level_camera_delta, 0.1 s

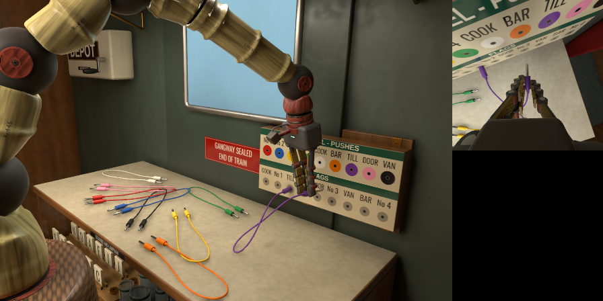R 214 320 853, 19 98 11, 46 1 -89, 14. Base. Camera 486, 0 25 97, 100 -1 0

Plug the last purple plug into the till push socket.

R534453472499478500486 B500500500
